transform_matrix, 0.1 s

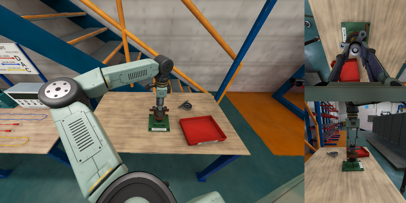R 623 -216 176, -1 0 -100, 93 -36 -1, 31. Base. Camera 234 -28 602, 69 -25 -68, -34 -94 0
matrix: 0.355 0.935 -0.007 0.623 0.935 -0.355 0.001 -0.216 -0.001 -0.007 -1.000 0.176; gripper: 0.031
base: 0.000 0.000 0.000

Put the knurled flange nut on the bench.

matrix: 0.354 0.935 -0.005 0.623 0.935 -0.354 0.001 -0.216 -0.001 -0.005 -1.000 0.183; gripper: 0.022
